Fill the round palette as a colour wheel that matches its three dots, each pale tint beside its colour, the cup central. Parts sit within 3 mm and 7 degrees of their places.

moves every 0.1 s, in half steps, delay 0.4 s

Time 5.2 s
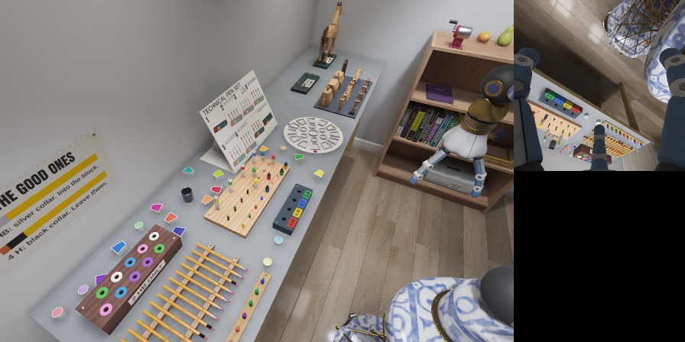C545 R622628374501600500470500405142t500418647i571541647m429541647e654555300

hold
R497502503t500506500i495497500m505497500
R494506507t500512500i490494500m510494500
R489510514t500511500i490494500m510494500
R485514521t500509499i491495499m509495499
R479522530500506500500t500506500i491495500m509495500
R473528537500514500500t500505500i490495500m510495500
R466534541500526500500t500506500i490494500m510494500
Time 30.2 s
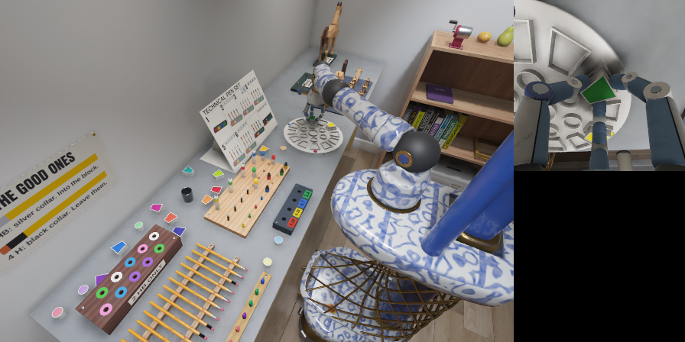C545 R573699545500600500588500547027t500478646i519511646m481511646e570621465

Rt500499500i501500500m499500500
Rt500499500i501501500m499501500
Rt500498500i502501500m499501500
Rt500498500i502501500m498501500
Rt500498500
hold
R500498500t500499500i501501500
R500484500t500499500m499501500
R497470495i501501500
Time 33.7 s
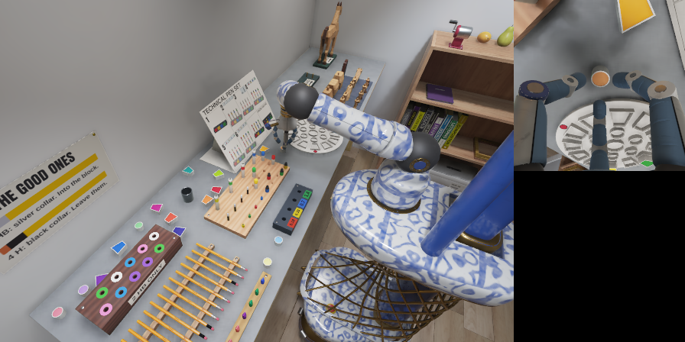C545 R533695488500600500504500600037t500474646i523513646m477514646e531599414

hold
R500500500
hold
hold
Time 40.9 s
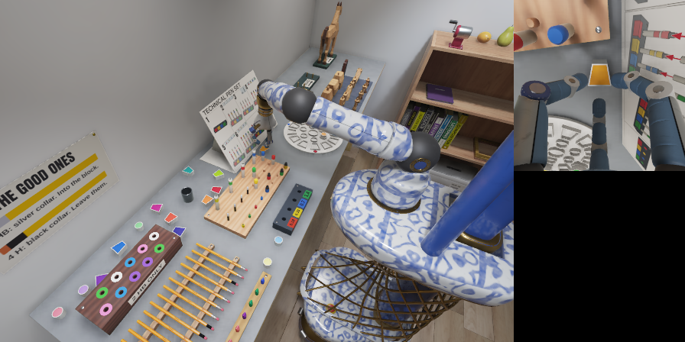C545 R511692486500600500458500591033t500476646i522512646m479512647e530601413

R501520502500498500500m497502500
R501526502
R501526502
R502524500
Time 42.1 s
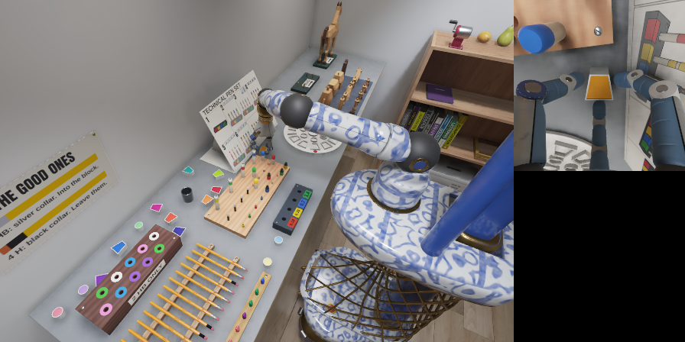C545 R511701487500600500457500590040t500472646i524514646m475514647e529607414

Rt500504500i496498500
Rt500504500i496498500m505497500
Rt500504500i496498500m505497500
Rt500502500i498499500m505497500
Ri497498498m503498498
Rt500505498i493495496m507496496
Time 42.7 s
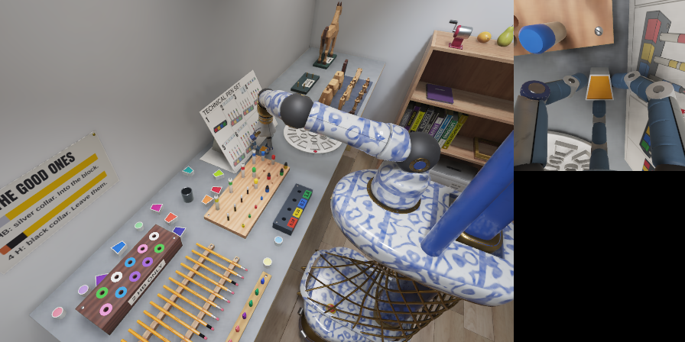C545 R511701487500600500457500590032t500475646i521512647m480512647e529606414

Rt500507497i491494495m508496495
Ri492495496
R500492500i492495497m507497497
R500478500
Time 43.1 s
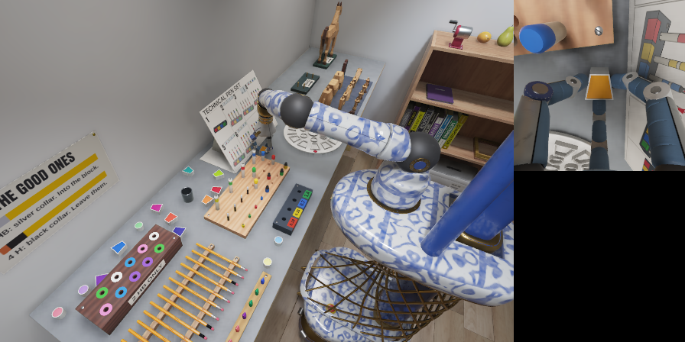C545 R511701487500600500457500590028t500477647i520512647m482510647e529606414

R513462505500502500500m506496497
R536450513500508500500
R566456524500516500500
R595472533500526498500e513478522
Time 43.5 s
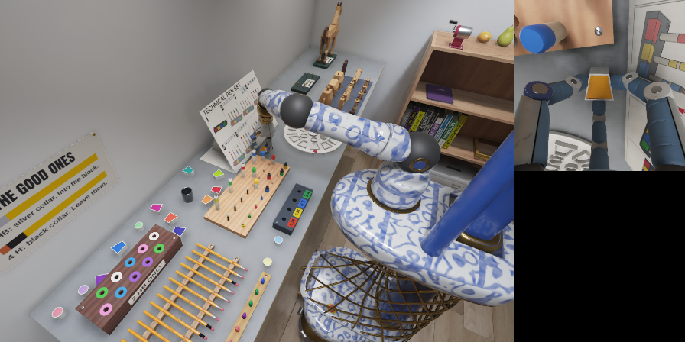C545 R511701487500600500457500590026t500478646i519511646m483510646e529606414

R612486539499534498500e515488532
R616492540498540500500e519492542
R617494542500542500500e522494546
R617496542500544498500e525498551
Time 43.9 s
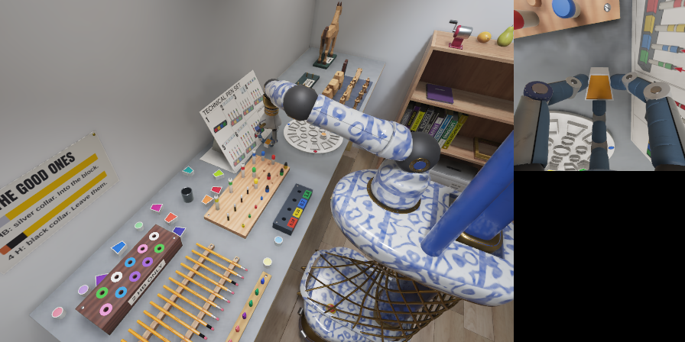C545 R519692490500600500463500593026t500478646i519511646m483509646e531599415

R618496540500544498500e528500556
R618496540500544500500e533504559
R618494540500542500500i493494497e539506563
R618494540500542498500e542508564
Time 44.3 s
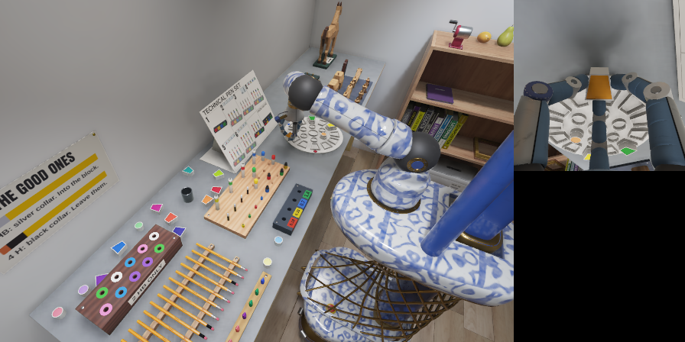C545 R544689499500600500491500600026t500478646i519511646m483509646e535597424

R612498539500542498500e545512562
R602502537500538500500e546518558
R587508531500530500500e542518549
R567518522500520498500
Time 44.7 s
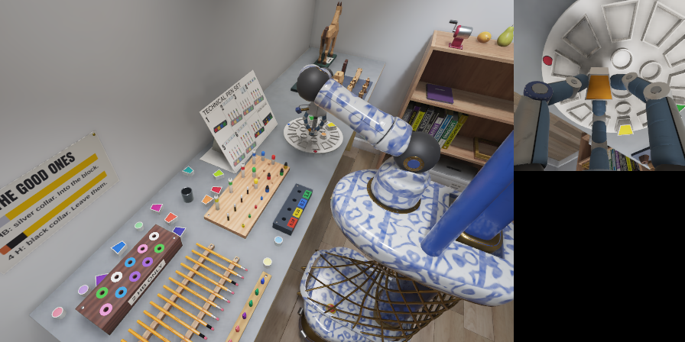C545 R570688508500600500524500597026t500478646i519511646m483509646e543597437

R540526514500512498500
R517526506
R504518501
hold
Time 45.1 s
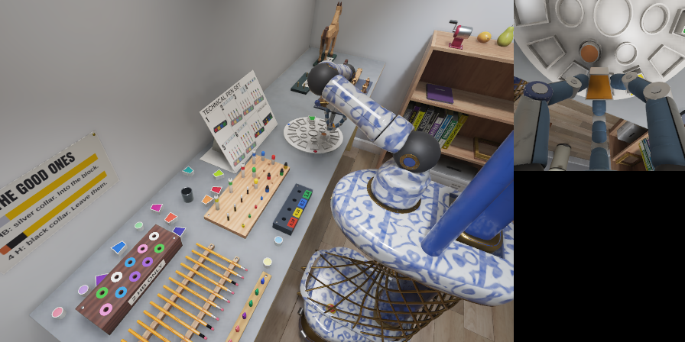C545 R592689516500600499550501586026t500478646i519511646m483509646e553600450

R498502500
Ri493493496m505497498
hold
R500502498
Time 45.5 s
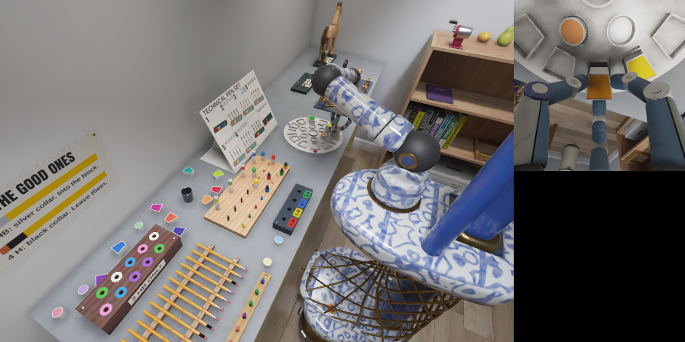C545 R598694517500600499555500583026t500478646i519511646m483509646e556604454

R500506498
R500510500t500504498i495496498m502498499
R500514500502498500500
R500514500t500505498
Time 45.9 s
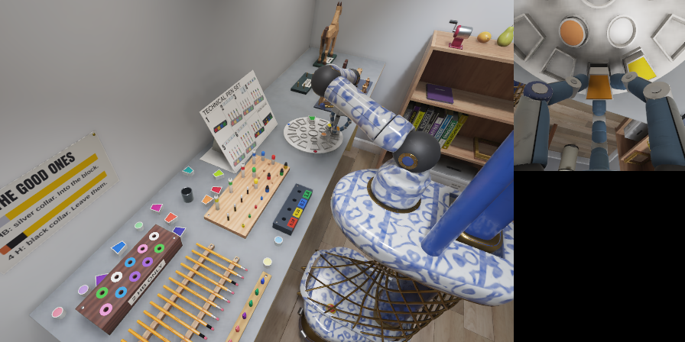C545 R598695517500600500555500584026t500478646i519511646m483510646e556604454

R500510500500500500500m503499499
R500506500
hold
hold
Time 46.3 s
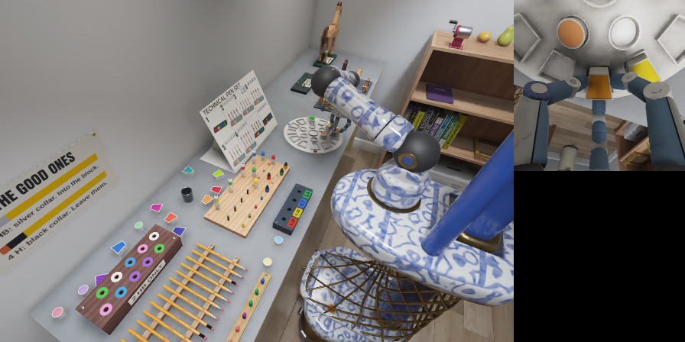C545 R598697517500600500554500584027t500477646i519511646m483509646e556605454

hold
Rt500503499i497498499m501499500
Rt500499500i499500500m500499500
Ri501500500m499500500
Rt500498500i502500500m499501500
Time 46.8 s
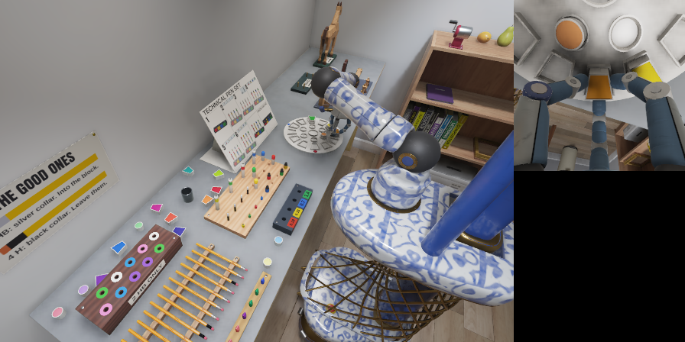C545 R598698517500600500554500584027t500477646i519511646m483510646e556606454

Rt500498500i502501500m498502500
Rt500498500i502501500
Rm497502500
Rm497502500
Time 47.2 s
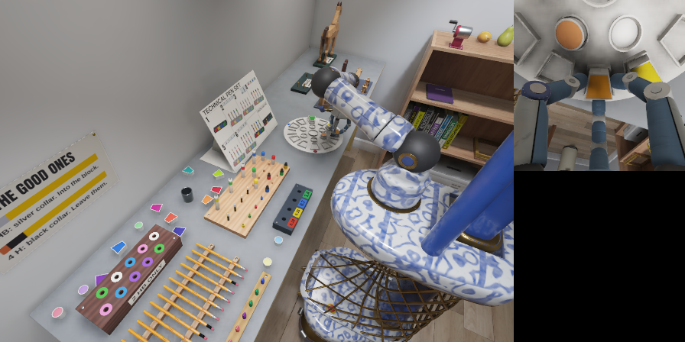C545 R598698517500600500554500584030t500476646i520512647m482510647e556606454

R500492500i501501500
R498474500
R483460484m499501500e481478477
R459458457e460470453
R437468429e445460429
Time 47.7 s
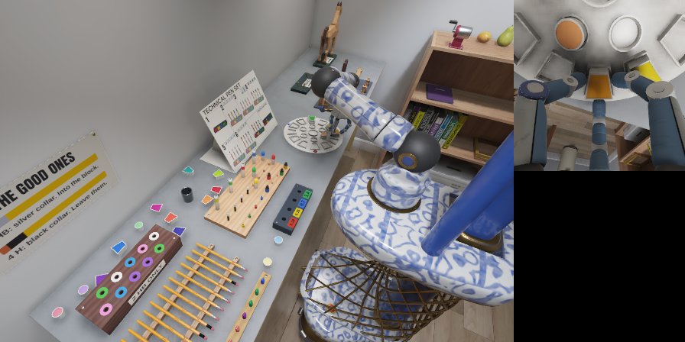C545 R598698517500600500554500584035t500473646i522513647m478512647e556606454

R421482409e437462411
R416494396e436470398
R415498389e442472390
R418498388e453474386
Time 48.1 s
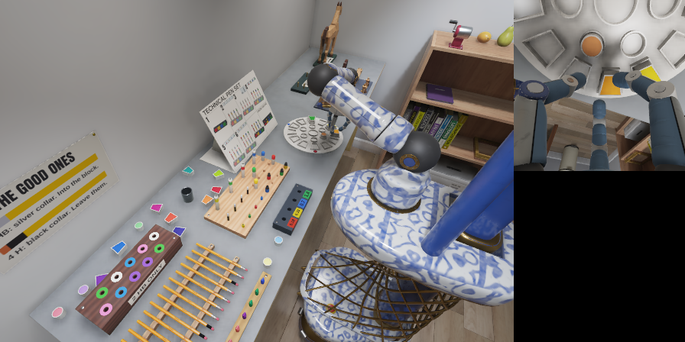C545 R592690511500600501554499584037t500474646i523513647m477513647e552601449

R422498387e462474382
R424496385e472476376
R427498382e483478373
R430498380e496478371
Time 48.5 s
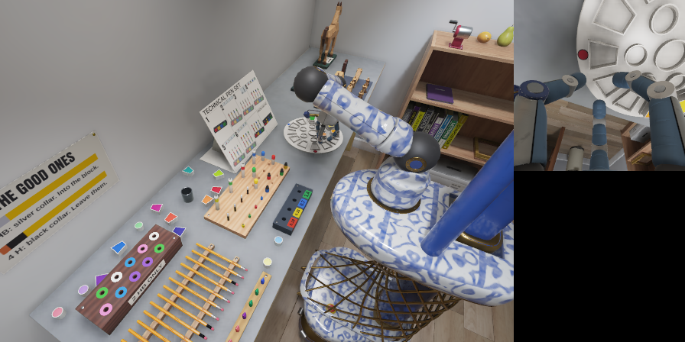C545 R574689488500600501554499584037t500474646i523513647m477513647e538593427

R434498379e508480372
R437498378e520482371
R438498378498500500500e531486372
R441496377e544488377
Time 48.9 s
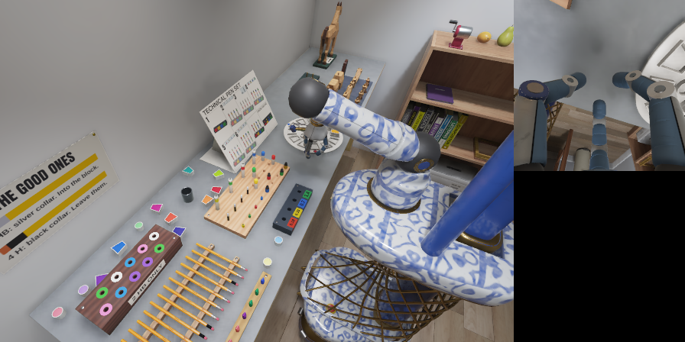C545 R557688463500600501554499584037t500474646i523513647m477513647e532587399

R443496377e554486383
R447498376e560492393
R448498374e567496401
R450496373e573498410
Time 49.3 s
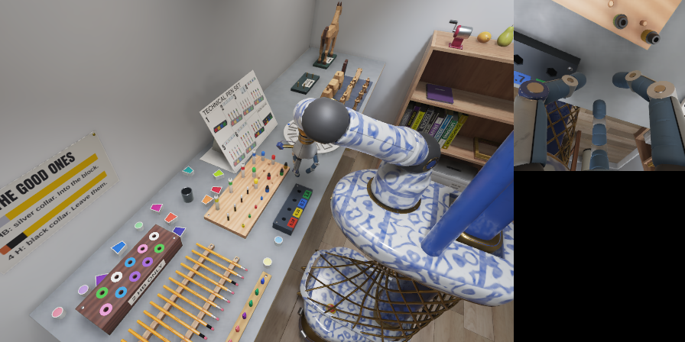C545 R543688436500600501555499584037t500474646i523513647m477513647e536584369

R452496373e574500421
R458498375e572504433
R463500378e567506444
R472504393e555510458
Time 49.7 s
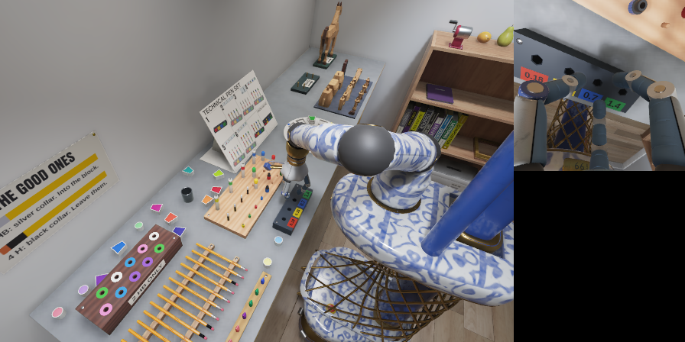C545 R532687408500600501555499584037t500473646i523513647m477513647e550582344

R480514411e538514470
R488522440e519516480
R495526470498500500500e500516492
R498520491e492512498
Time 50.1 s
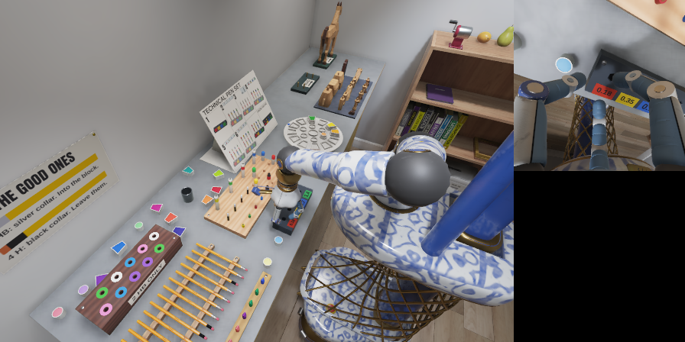C545 R523687381500600501554499584037t500473646i523513647m477513647e566583328

R498510500e496506499
Re498500501
hold
hold
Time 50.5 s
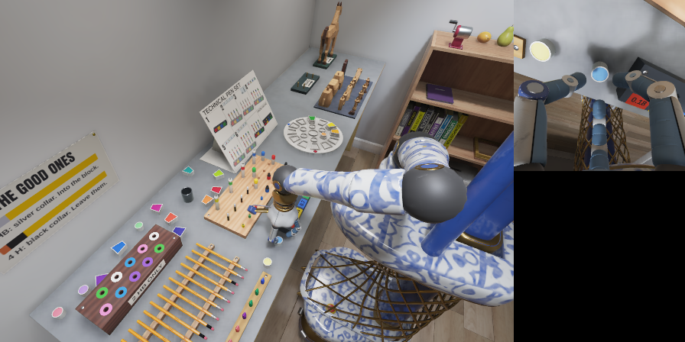C545 R521692370501600501554499584037t500473646i523513647m477513647e572586323

R501504502
R501512502
R500520502
R500524502
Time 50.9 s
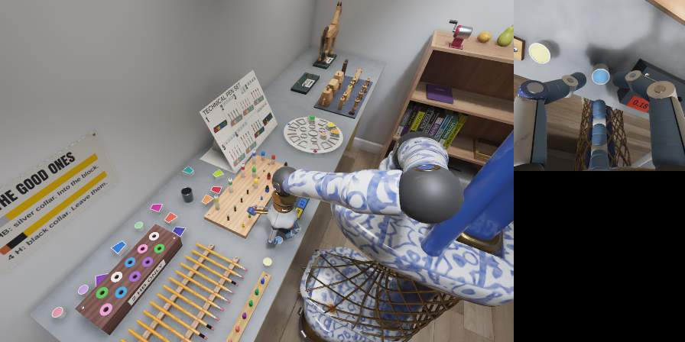C545 R520692370500600501554499584037t500473646i523513647m477513647e571587323

R501526502
R500524500e491520496
R500518500e495516497
R500512500e496508499
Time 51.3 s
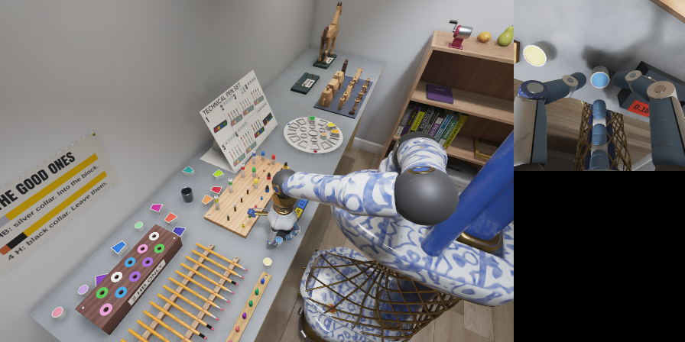C545 R521696370500600501554499584037t500473646i523513647m477513647e570588323

Re498504500
hold
R500500500
hold
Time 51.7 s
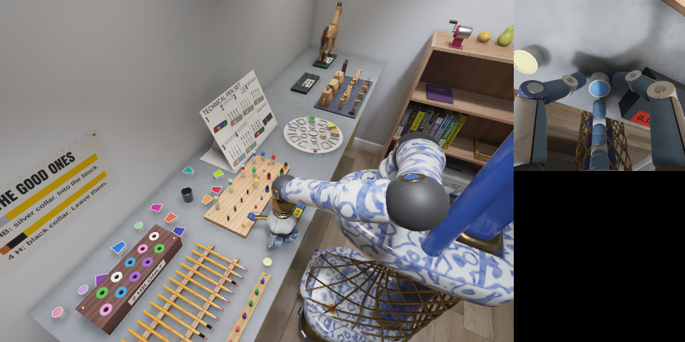C545 R521701371500600501554499584037t500473646i523513647m477513647e568592322

Rt500502500i497498500m503498500
Rt500504500i495497500m505497500
Rt500504500
Rt500504500i495497500m505497500
Rt500504500i495497500m505497500
Rt500504500i495497500m505497500
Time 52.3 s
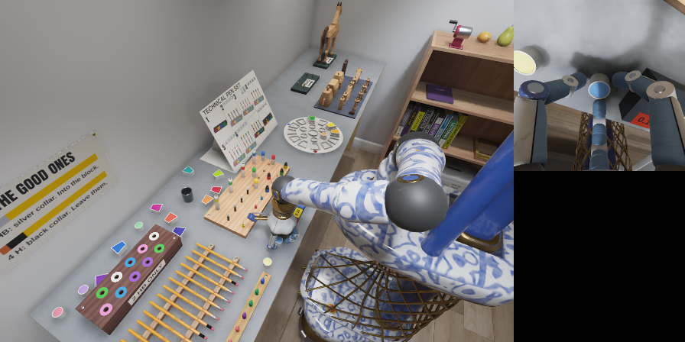C545 R521701371500600501554499584035t500474646i522513647m478513647e567592322

Rt500501500i498499499m502499499
Rt500504498i494497496m506497496
R500498500t500506497i491495495m509495495
R500482500
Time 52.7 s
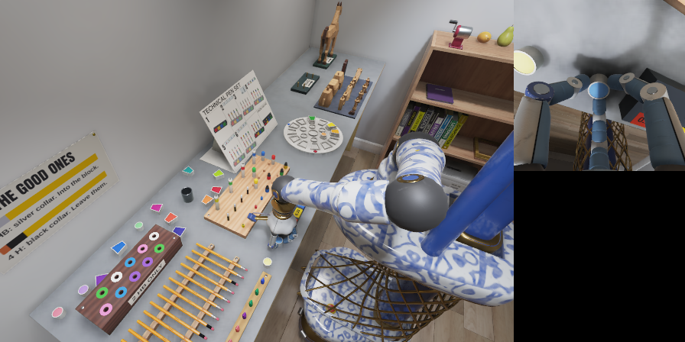C545 R521701371500600501554499584024t500479647i517510647m483510647e567592322

R501462504
R502440525500496500500e509462513
R504426550498490500500e500456525
R508440588500482500500e473460543
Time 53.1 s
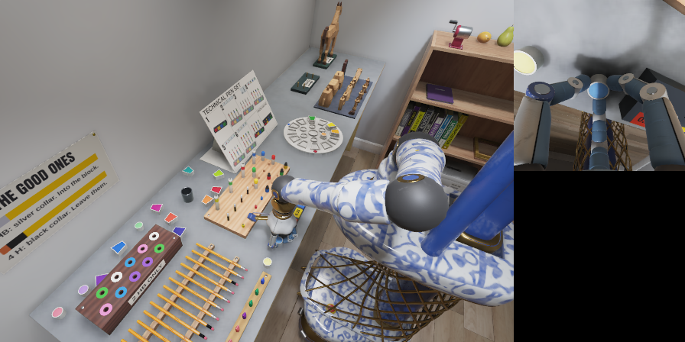C545 R521700371500600501554499584022t500480646i516509646m484509646e567592322

R511462620500476500500e445470559
R512480632500470500500e427480573
R513490637502464500500e422488584
R513494637502460500500e424492593
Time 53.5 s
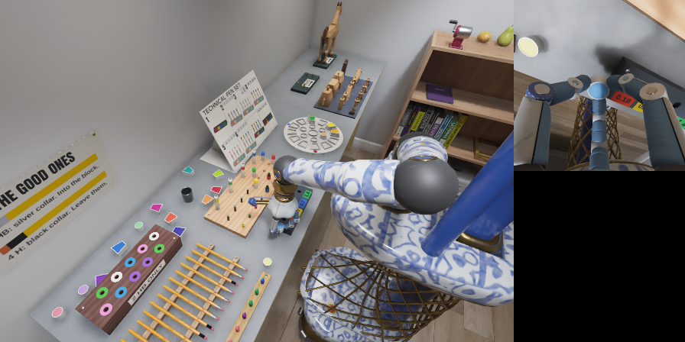C545 R521687378500600500550500587022t500480646i516509646m484509646e569584326

R513496637502458500500e430496603
R515496637502456500500e437500608
R515496635502456500500
R518498634502458500500
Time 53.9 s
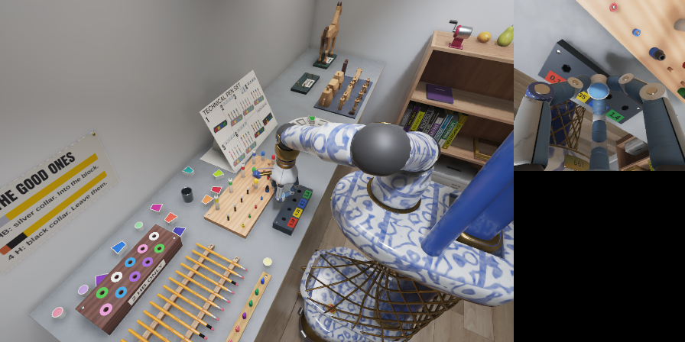C545 R524683407500600499527501596022t500480646i516509646m484509646e554579341

R521500635502458500500e466512617
R526502634502456500500e474518617
R528504632502456500500e484518620
R534506634502456500500e496518620
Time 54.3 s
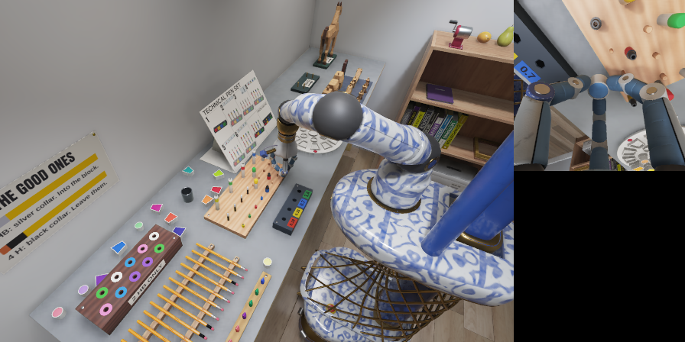C545 R527682437500600499495501600022t500480646i516509646m484509646e540578366

R539508631502458500500e505522618
R544508628502458500500e514524614
R548510627502456500500e522528614
R552510626501458502500e533530613
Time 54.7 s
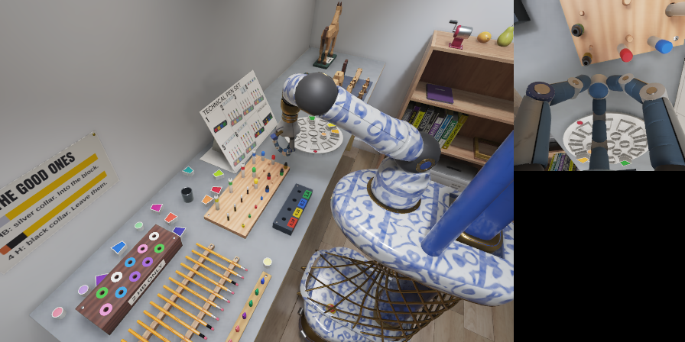C545 R533683467500600499462501593022t500480646i516509646m484509646e534581392

R557508625503462503500e540534608
R559508615504466501500e546536599
R557510604504472501500e550536590
R548518583501480502500e546536573
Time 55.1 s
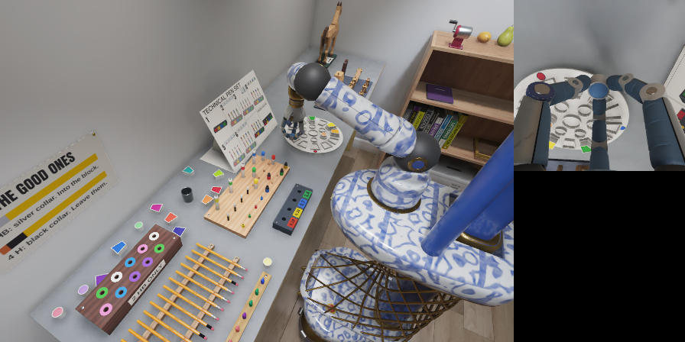C545 R543685495501600499435502576022t500480646i516509646m484509646e537587419

R539526563502488500500
R521530534502494500500i493495497m507495497
R505530512
R500518502
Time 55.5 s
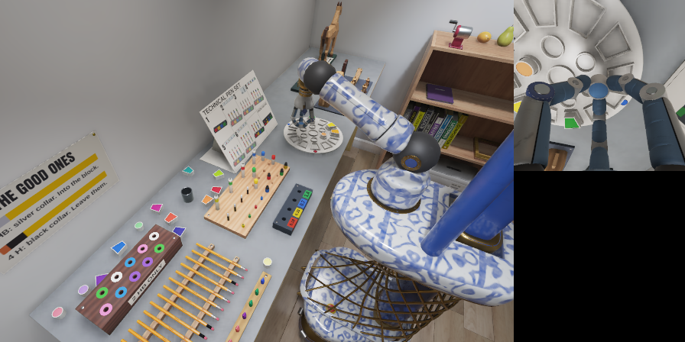C545 R556688519501600499419501558022t500480646i516509646m484509646e547595442

hold
hold
hold
R500504502
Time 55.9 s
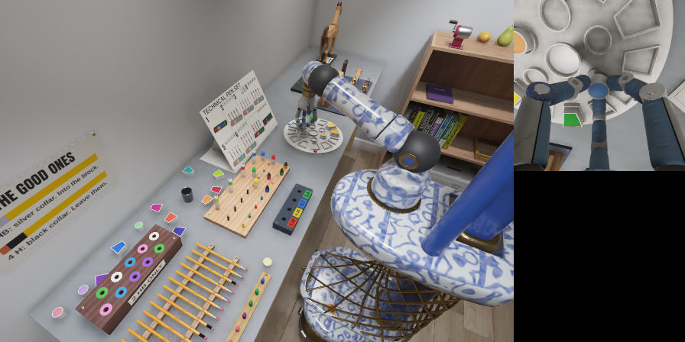C545 R559694526500600499416501554022t500480646i516509646m484509646e553602451

R501508504
R501512504
R501516502
R500514500
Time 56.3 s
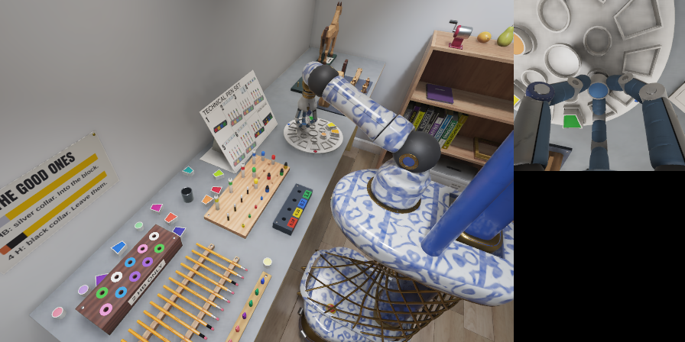C545 R559695526500600500416500555022t500480646i516509646m484509646e553602450

R500508500
hold
hold
hold
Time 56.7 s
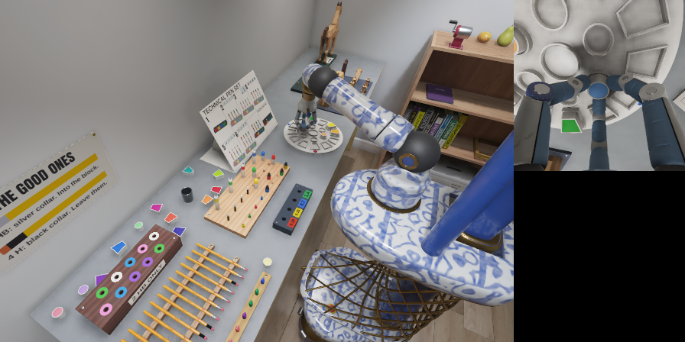C545 R560698527500600500416500555022t500480646i516509646m484509646e553604452

Rt500503498i496498498m504498498
Rt500499500i499500500m501500500
R500500500i501500500m499500500
Rt500499500i502501500m498501500
Rt500498500i502501500
Rt500497500i502502500m498501500
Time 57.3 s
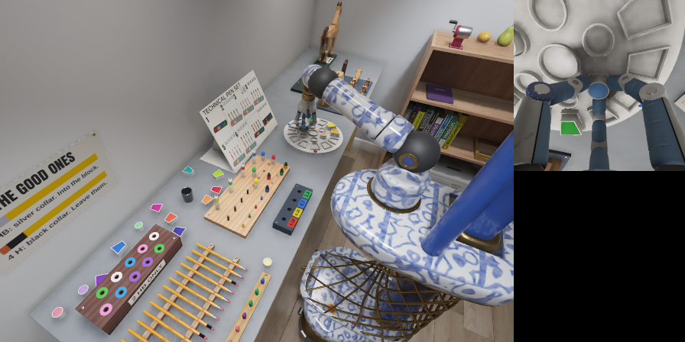C545 R560698527500600500416500555022t500479646i516509647m484509646e553605452

Ri504502500m496502500
Rt500499500i503502500m497502500
hold
hold
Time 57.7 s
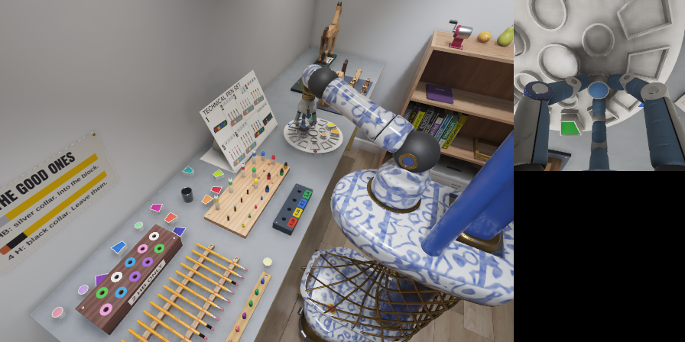C545 R560698527500600500416500555026t500477646i518510647m482510647e553605452

R500490500
R500474500
R493458486
R479444466e476458461
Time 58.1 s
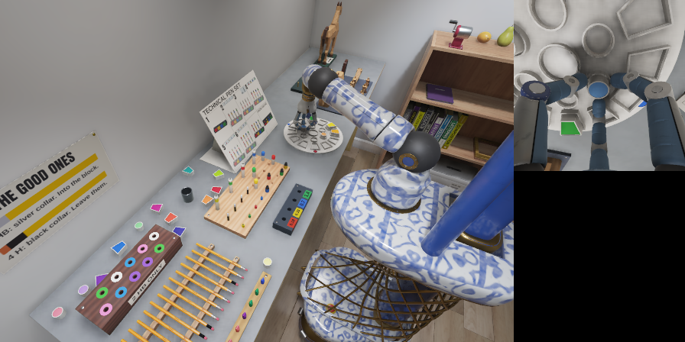C545 R560698527500600500416500555033t500475646i521512647m479512647e553605452

R463450438e461452439
R450470408500502500500e452450419
R444488390498504500500e450454406
R444496382499504498500e456460401
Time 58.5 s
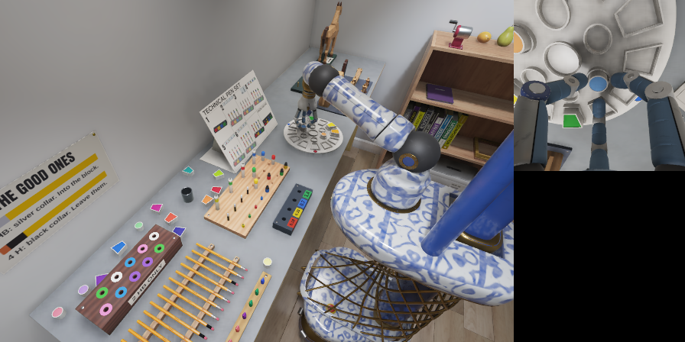C545 R559693526500600500416500555033t500475646i521512647m479512647e553601450

R447500378499506498500e464462399
R451500377498506500500e473464399
R455498376498506500500e481466399
R462500374498506500500e490468397
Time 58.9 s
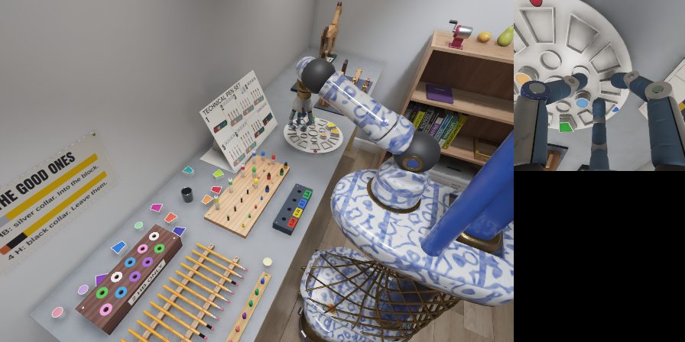C545 R549686507499600501417499556033t500475646i521512647m479512647e543590433

R467500373498506500500e498470397
R469498373498506500500e506472399
R472500374498506500500e513474400
R475500373498506500500e522476400
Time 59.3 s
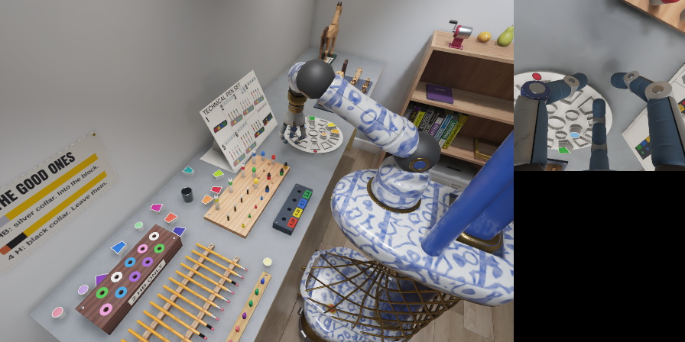C545 R539686481500600501419499559033t500475646i521512647m479512647e537581410

R479500374499506498500e528480402
R479500374499506498500e535482404
R479500372498506500500e541486407
R479500372498506500500e546490410
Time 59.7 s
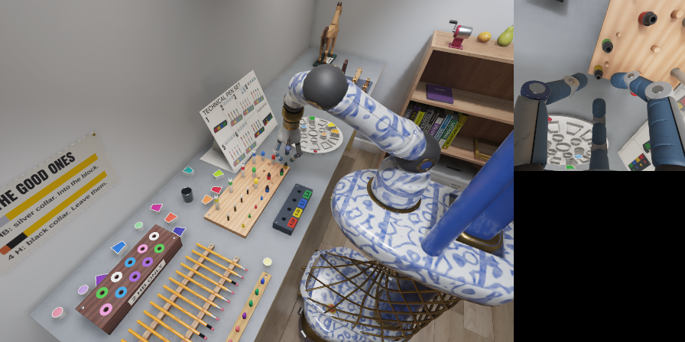C545 R532686453499600501422499563033t500475646i521512647m479512647e538575387

R479500374498506500500e549494415
R474500375498506500500e550500419
R472502374498506500500e551506424
R470502374498506500500e550510430
